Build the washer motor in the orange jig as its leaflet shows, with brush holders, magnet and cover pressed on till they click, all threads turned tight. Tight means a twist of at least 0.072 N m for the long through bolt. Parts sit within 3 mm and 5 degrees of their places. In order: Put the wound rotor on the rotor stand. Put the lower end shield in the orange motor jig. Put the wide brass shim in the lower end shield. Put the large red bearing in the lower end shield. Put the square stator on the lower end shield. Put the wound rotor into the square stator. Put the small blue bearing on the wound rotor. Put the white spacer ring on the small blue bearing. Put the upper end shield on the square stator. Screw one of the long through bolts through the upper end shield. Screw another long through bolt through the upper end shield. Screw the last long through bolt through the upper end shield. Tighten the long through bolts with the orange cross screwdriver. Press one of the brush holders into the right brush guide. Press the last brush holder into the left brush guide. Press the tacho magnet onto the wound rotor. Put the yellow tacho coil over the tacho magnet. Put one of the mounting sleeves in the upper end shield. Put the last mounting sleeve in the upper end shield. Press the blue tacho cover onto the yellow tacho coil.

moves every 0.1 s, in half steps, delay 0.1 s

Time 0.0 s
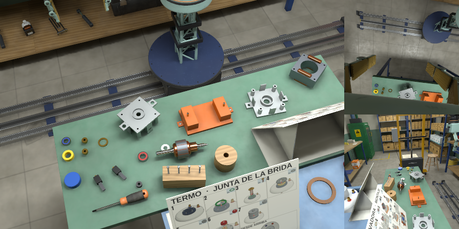C557 R413750529500600500595500530176e461574587

hold
B500496500
B500484500
B500469500
B500455500
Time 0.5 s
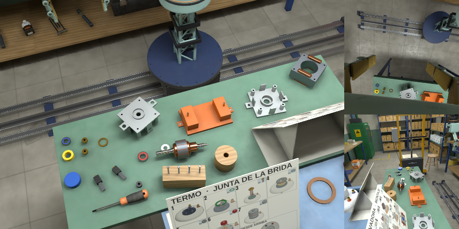C557 R408750528499600500595501530176e456574585

B500447500
B500445500
B500448500
B500457500
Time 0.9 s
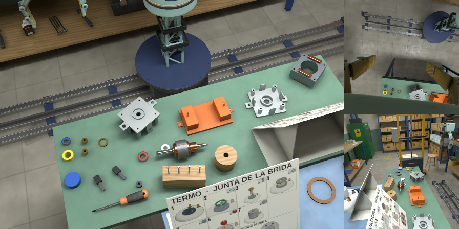C557 R389750522500600500595500530176e440574580

B500471501
B500487501
hold
hold
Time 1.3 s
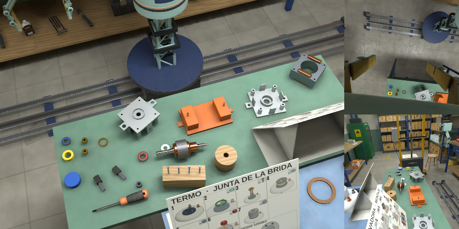C557 R379750518501600500595499530176e427575576

hold
hold
hold
R504484498500502500460
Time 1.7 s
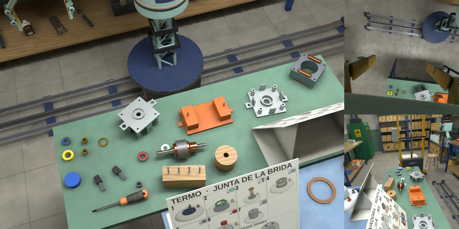C557 R380750519500600500595500530176e428574576

R511470491500504500460
R529464476498510500460
R548476462498518500460
R570494445498526498460
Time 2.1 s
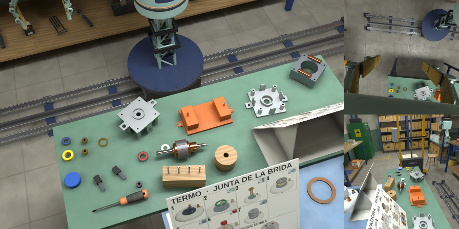C557 R385744514500600499597501523137e433572577

R582510433498530498460
R588524429498532498460
R588530429496532499500
R588532431494532499500
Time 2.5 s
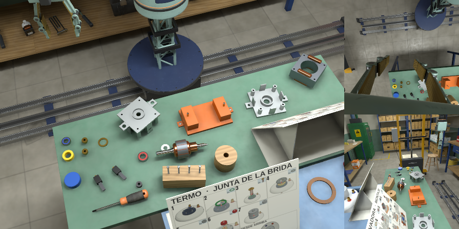C557 R401747502499600499600501503087e440573571

R588536431494530497500
R588536429494530497500
R586534429494532497500
R588534429494532499500
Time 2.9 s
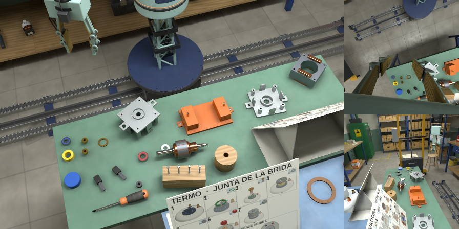C557 R421755486498600496597501477083e450578557

R588536429492532499500
R588536431492530499500
R586536431494532499500
R586534429494532499500
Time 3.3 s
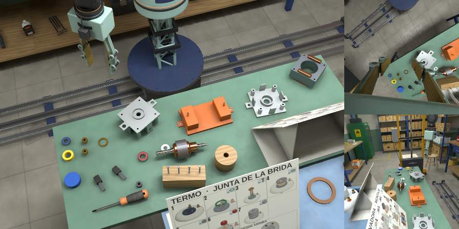C557 R437761474496600495591502459083e457582549

R588536427494532499500
R588534431494530499500
R588536429494530501500
R586536429494532501500
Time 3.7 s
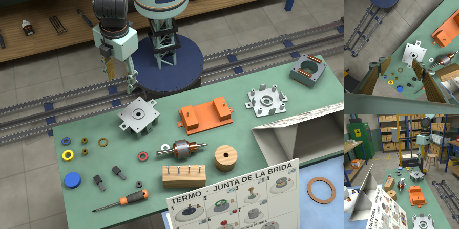C557 R455768460493600494579502439083e468589537

R586536429494532501500
R586536429494532501500
R588534429494530501500
R588534429494530501500
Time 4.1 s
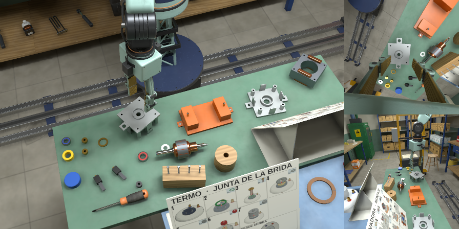C557 R473775446490599494562502422083e481599526

R586536431494530501500
R586536431494532503500
R586536431494532503500
R584534431494530503500
